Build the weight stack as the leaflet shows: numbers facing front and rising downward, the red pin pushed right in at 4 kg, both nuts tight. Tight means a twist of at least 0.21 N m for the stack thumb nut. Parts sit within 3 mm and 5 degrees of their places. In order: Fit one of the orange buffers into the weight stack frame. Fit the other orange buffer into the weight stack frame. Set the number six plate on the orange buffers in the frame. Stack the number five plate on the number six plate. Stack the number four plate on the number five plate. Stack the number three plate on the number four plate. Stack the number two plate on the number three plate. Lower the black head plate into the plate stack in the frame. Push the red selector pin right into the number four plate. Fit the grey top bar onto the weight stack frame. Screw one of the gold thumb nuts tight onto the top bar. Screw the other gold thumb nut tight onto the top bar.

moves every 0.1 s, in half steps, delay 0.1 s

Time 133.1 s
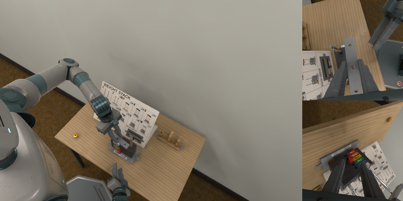C556 R484798336484553583438429533037e494752195 L487761363529594481445500416028e414714439

L508480506
hold
hold
L498496499
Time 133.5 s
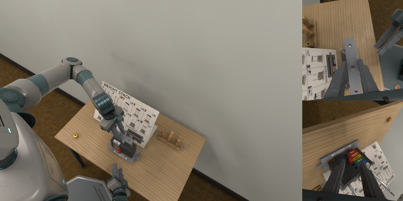C556 R484798336484553583438429533037e494752195 L489757365530594483450500413028e416713439

hold
L503496508
L510498523
L514498534
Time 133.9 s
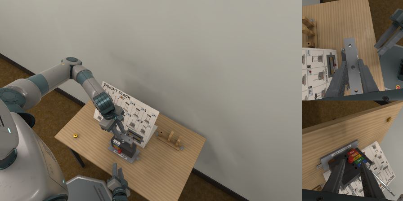C556 R484798336484553583438429533037e494752195 L490758367529594483450500414028e416713440

L514500529498498499500
L508502518
L501506507
L497514501
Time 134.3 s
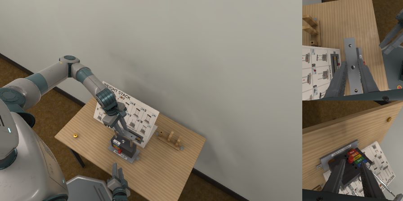C556 R484798336484553583438429533037e494752195 L492758370530594482451500413028e413712441

L496522498
L498526499
L499522497
L499516497
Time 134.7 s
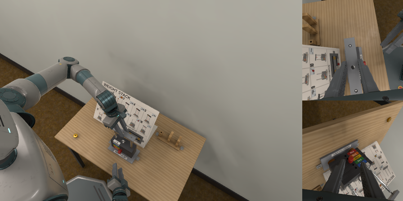C556 R484798336484553583438429533037e494752195 L492763370530594483450500413028e412714440

L500512494
L500506494
L498502495
hold
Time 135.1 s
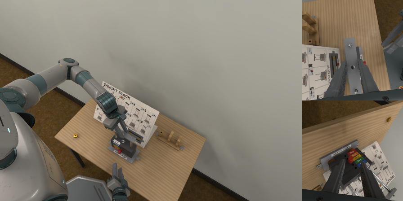C556 R484798336484553583438429533037e494752195 L492765370530594483451500413028e412715439

L498502495
hold
hold
L498504495500500500516
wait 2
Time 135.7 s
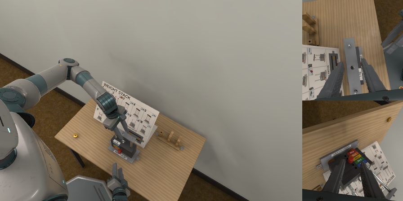C556 R484798336484553583438429533037e494752195 L492765370530594483450500413044e412716439

hold
L493482501
L487456505
L473440524499498502500e485454526
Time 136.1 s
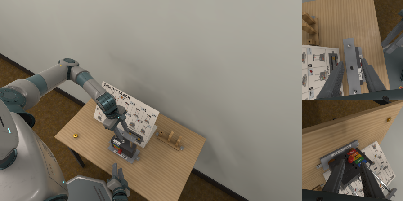C556 R484798336484553583438429533037e494752195 L491763370530594483451500413044e412714440

L454444550500496506500
L432468576502492512500
L416496589500490515500
L406522587501488518503
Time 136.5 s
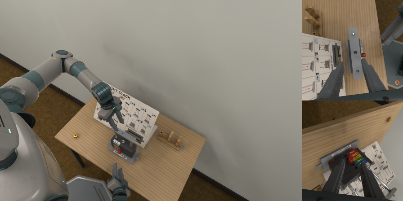C556 R484798336484553583438429533037e494753195 L481756382525595485454498411044e400705446

L401542578501486518500
L398558560501484518503
L397570540502484516500
L396578522503484514500
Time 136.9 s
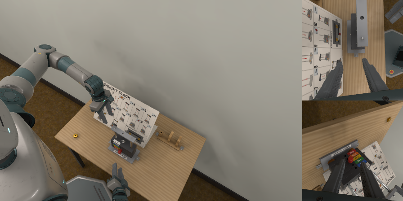C556 R484798336484553583438429533037e494753195 L461768394515598487464493407049e380702447

L399584510503484514500
L399588504504482512504e430500486
L401590498504482510500
L403590495504482510500
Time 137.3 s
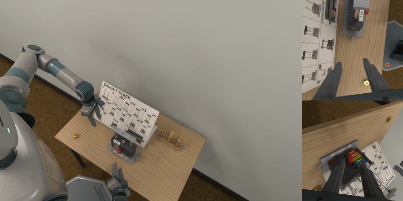C556 R484798336484553583438429533037e494753195 L445782396510599490474493404053e366702445

L404590491505482509500
L405590489507482509500
L405590489507480509500
L408590488508480507500
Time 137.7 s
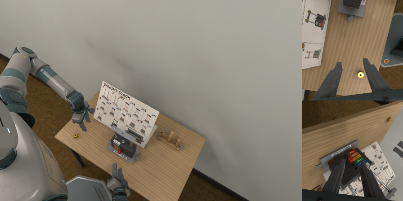C556 R484798336484553583438429533037e494753195 L425801394504600495488496401053e356705441

L408592488508480507500
L415584487508482507500
L429570488506486507500
L450546490505490504500
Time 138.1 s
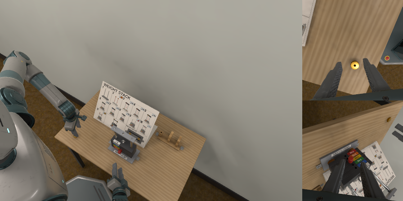C556 R484798336484553583438429533037e494753195 L412814392501600499498499400053e350709437

L474524494
hold
hold
hold
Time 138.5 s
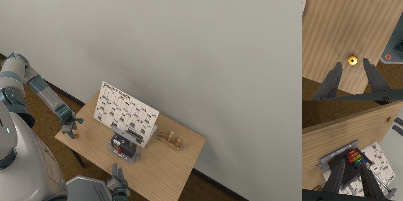C556 R484798336484553583438429533037e494753195 L409818392500600500500500400053e349710435

L500520500
L500542500e513522495
L498556499e516528493
L500550500
L498532499
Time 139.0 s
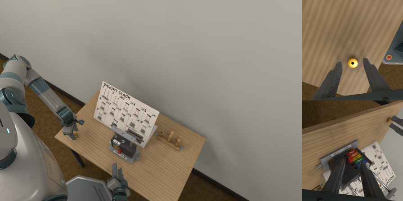C556 R484798336484553583438429533037e494753195 L409825392500600500500500400053e351714434

hold
hold
L499498497500498500464
hold
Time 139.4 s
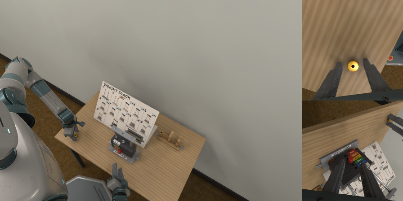C556 R484798336484553583438429533037e494753195 L409828392500600500500500400053e351715434

hold
hold
hold
hold
L503472499
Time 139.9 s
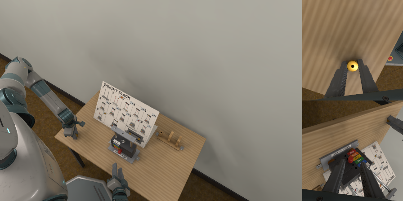C556 R484798336484553583438429533037e494753195 L409828392500600500501500400027e351715434

L509444499500502500500
L527418502499504502500
L549408503498506504500
L568404504498506506500
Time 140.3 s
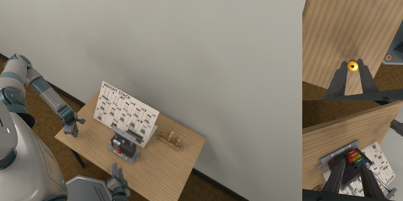C556 R484798336484553583438429533037e494753195 L413816393499600500499500400027e352711437

L578402504496506505500
L583404504496506505500
L583404504496504505500e570494524
L581404503496502505500e574492524
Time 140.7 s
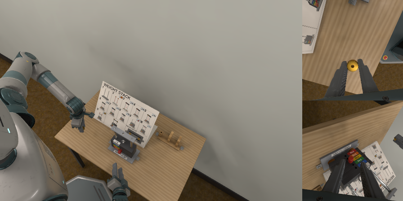C556 R484798336484553583438429533037e494753195 L428799394496600497495497400027e362710441

L582404501495500502500
L582404501495498502500
L581404498495496502500
L582404495495494502500
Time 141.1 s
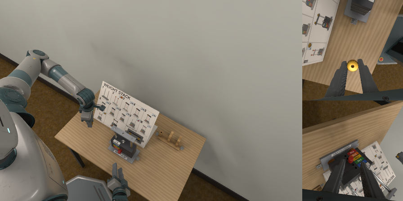C556 R484798336484553583438429533037e494752195 L443781394494600494496494400027e376708444

L585406487496492500500
L588414475499494497500
L591422464503496497500
L591436447509498495500e637502491
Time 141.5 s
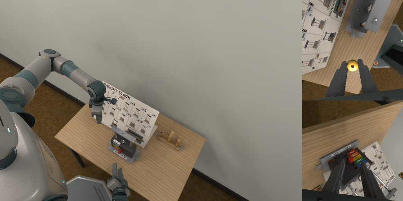C556 R484798336484553583438429533037e494752195 L459765391495600493500493400027e394708445

L589450435511498494500e648486487
L575468433511500494500e633476485
L556480443509500493500e607466488
L530490463e564472492
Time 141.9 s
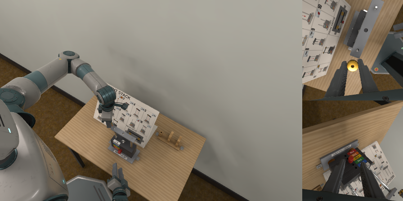C556 R484798336484553583438429533037e494753195 L473759380499600499501499400027e418705443

hold
hold
hold
hold
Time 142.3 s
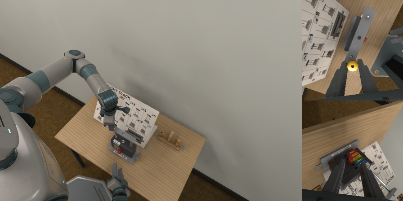C556 R484798336484553583438429533037e494753195 L475758378500600500501500400027e422703442

hold
hold
hold
L496500498
hold
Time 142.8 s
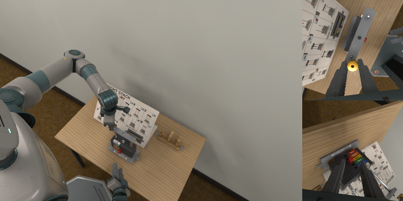C556 R484798336484553583438429533037e494753195 L475758378500600500501500400027e421703442

hold
L498498499
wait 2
L511498500
L521500502
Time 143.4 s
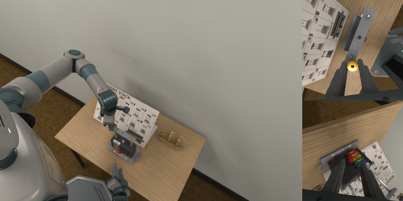C556 R484798336484553583438429533037e494753195 L475759378500600500501500400027e422703442

L523500501
L517502501
L507504499
L500508500
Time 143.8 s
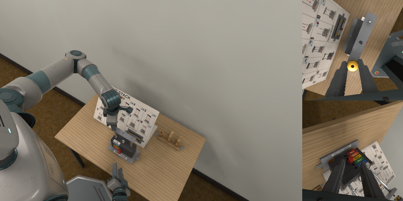C556 R484798336484553583438429533037e494753195 L479759378500600500501500400027e424703442

L498512499
L498514499
L498510499
hold
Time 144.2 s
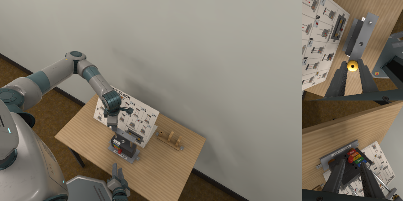C556 R484798336484553583438429533037e494753195 L479761378500600500501500400027e423704441

hold
hold
L498502499
L498506499500508500500
L498506499500544500500
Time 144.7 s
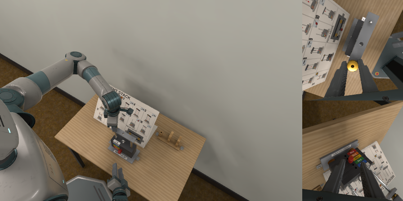C556 R484798336484553583438429533037e494753195 L479762378500600500500500400027e423705441

L498504499500584500500
L498502499500612500500
L497502501500622500500
L497502501500626500500
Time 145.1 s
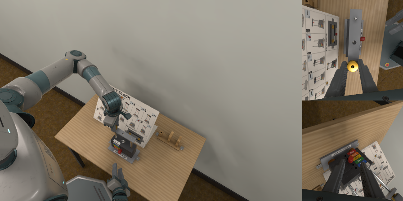C556 R484798336484553583438429533037e494753195 L479762378500600500451500413027e424701442

L499502502500626500500e508470507
L499502502500626500500
L499502502500624500500
L499502502500624500500e508470506
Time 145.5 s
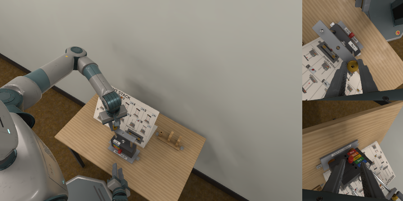C556 R484798336484553583438429533037e494753195 L478762378500600500404500472027e425696444

L499502502500626500500
L499502502500626500500
L501502503501626498500
L501502503501624498500
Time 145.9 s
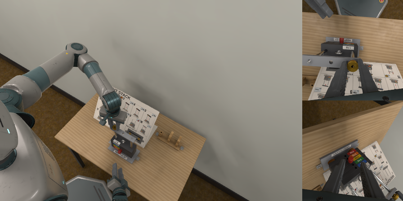C556 R484798336484553583438429533037e494753195 L478762378500600500412500548027e426691445

L501502503501624498500e507472503
L502502501500624500500
L502502501500626500500
L502502501501626498500
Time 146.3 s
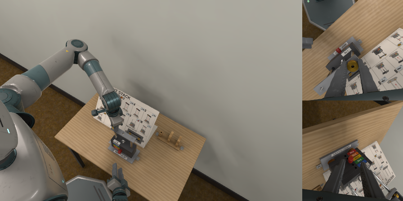C556 R484798336484553583438429533037e494753195 L478762378499600500471500596027e428686445

L502502501501626498500
L502502501501624498500e511472500
L502502501501618498500
L502502501501582498500
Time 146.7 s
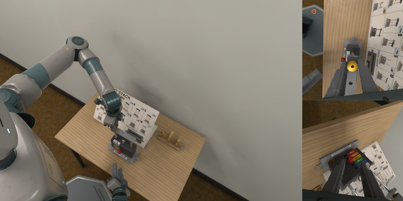C556 R484798336484553583438429533037e494753195 L478763378500600500546500589027e429681445

hold
hold
hold
L503502499500502500500
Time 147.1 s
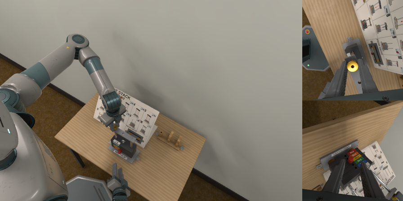C556 R484798336484553583438429533037e494753195 L478763378500600500568500574027e429680446

hold
hold
L503500499501500498515
L503498499501492498500
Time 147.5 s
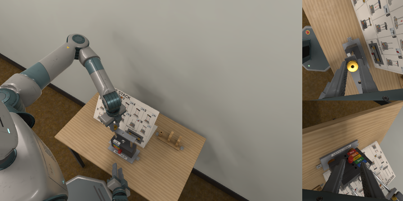C556 R484798336484553583438429533037e494753195 L478763378499600500568500573030e430680445

L498498499500456500500
L496496498500416500500
L496498498500388500500
L496498498501378498500e492524499
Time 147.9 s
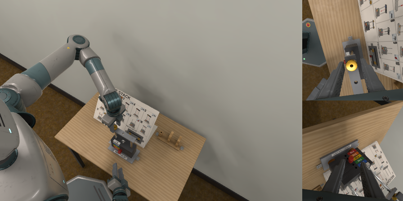C556 R484798336484553583438429533037e494753195 L479763378500600500541500591042e429683445

L498500499501376498500
L498500499500374500500
L498500499500374500500
L498498499500374500500e494520498
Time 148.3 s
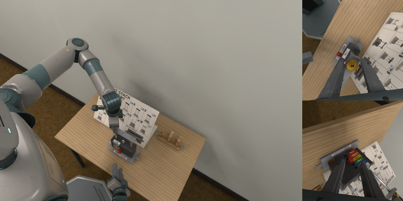C556 R484798336484553583438429533037e494753195 L479763378500600500465500594042e427688445

L498498499500376500500
L498498499500376500500
L498500499500376500500
L498500499501374498500
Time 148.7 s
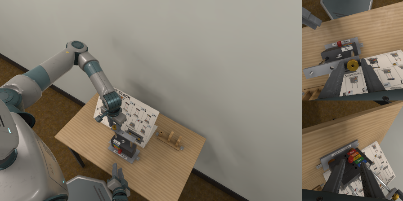C556 R484798336484553583438429533037e494753195 L479762378500600500409500541042e426692444

L498498499503374499500
L497498497500376500500
L499498497500376500500
L498500499500376500500e494524493
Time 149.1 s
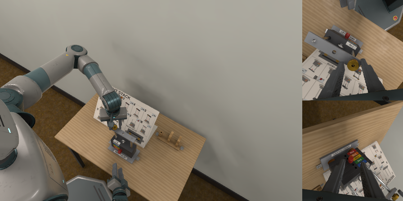C556 R484798336484553583438429533037e494753195 L479762378500600500406500465042e425698443

L498500499500376500500
L498498499501376498500
L498498499503374499500
L498498499502374501500
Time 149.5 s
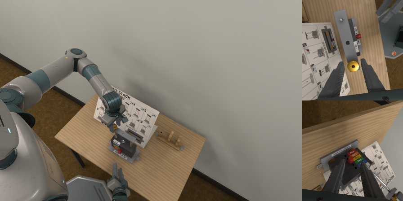C556 R484798336484553583438429533037e494752195 L479763378500600500459500409042e423703442

L499500497500376500500
L499500497501376498500e495526491
L498500499501376498500
L498498499500374500500
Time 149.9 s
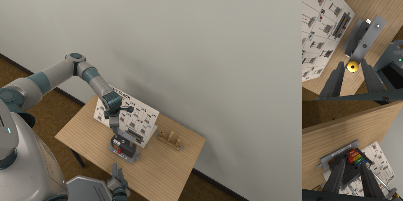C556 R484798336484553583438429533037e494753195 L479763378500600500535500406042e422708440

L498498499500374500500
L498498499502376501500
L498498499502376501500
L496500498502382501500
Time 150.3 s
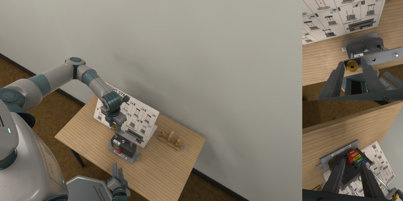C556 R484798336484553583438429533037e494753195 L479763378500600500591500459042e421714437

L498500499500418500500
L498498499501460498500
L498498499
L498498499500498500474
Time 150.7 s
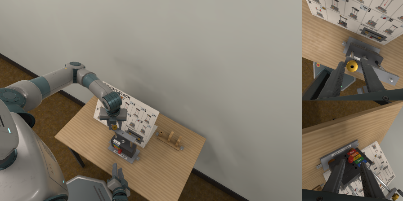C556 R484798336484553583438429533037e494753195 L479763378500600500600500504042e421718436

hold
hold
hold
L500498500500508500500e505482509
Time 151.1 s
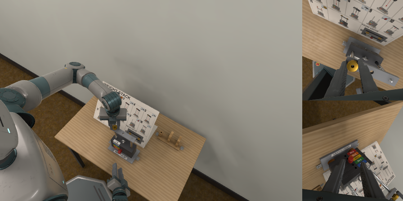C556 R484798336484553583438429533037e494753195 L478763378500600500600500504027e421718436

L501498498500546500500e514436529
L500498500500586500500e517414537
L500498500500616500500
L500498500500624500500
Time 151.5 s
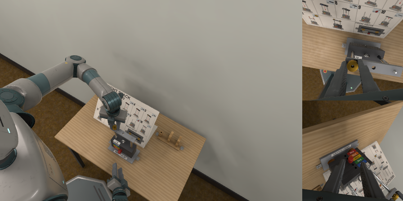C556 R484798336484553583438429533037e494753195 L478763378499600500593500462027e423706441

L500498500501628498500e509462510
L500498500500628500500
L500498500500628500500
L500498500500628500500
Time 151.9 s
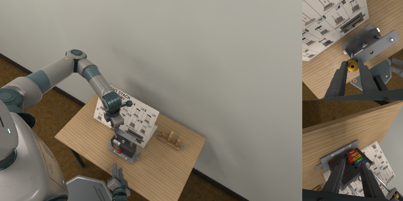C556 R484798336484553583438429533037e494753195 L479763378499600500538500408027e424700442

L500498500500628500500
L500498500498628499500e505466509
L500498500498628499500
L500498500500628500500
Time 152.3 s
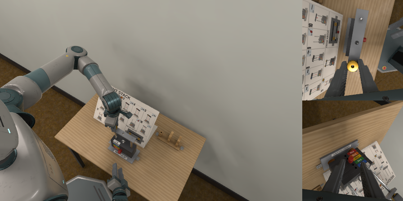C556 R484798336484553583438429533037e494753195 L479763378500600500461500408027e425695444

L500498500500628500500
L500498500500628500500
L500498500500628500500e508468506
L500498500500628500500
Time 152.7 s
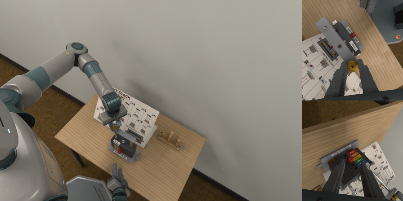C556 R484798336484553583438429533037e494753195 L478763378500600500404500473027e427691444

L500498500500628500500
L500498500500628500500
L500498500500628500500
L500496500500628500500e510468502
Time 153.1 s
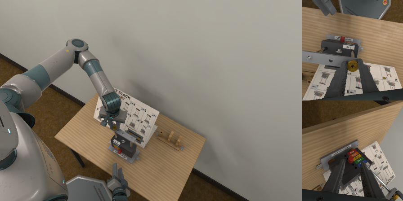C556 R484798336484553583438429533037e494753195 L478763378500600500409500541027e428686445

L500496500500628500500
L500496500500628500500
L502496501500628500500
L502496501500628500500e511470500
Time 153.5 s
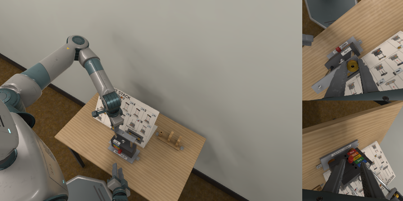C556 R484798336484553583438429533037e494753195 L478763378500600500465500594027e429681445

L502496501500628500500
L502496501500628500500
L502496501501626498500e509470499
L502496501501620498500
